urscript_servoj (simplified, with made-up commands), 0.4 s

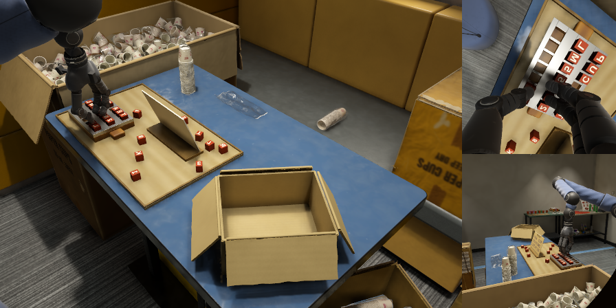R joints -15 114 11 129 -69 11 152, 534 -525 828, 7 -2 -100, 96 -25 7, 20, tips 0 -20 175, 15 21 178, -15 22 178. Torso joints 485. Base. Camera -432 -1117 1492, 77 13 -62, 16 -99 0
servoj([-0.2560, 1.9924, 0.1868, 2.2476, -1.2050, 0.1880, 2.6489])
rq_move(222)
set_thumb([0.000, -0.020, 0.175])
set_index([0.015, 0.021, 0.178])
set_middle([-0.015, 0.022, 0.178])
set_torso([0.485])
set_base([0.000, 0.000, 0.0000])

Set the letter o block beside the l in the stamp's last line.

servoj([-0.2590, 1.9885, 0.1839, 2.2494, -1.2019, 0.1804, 2.6497])
rq_move(211)
set_thumb([0.000, -0.027, 0.178])
set_middle([-0.015, 0.023, 0.178])
set_base([0.000, 0.000, 0.0002])
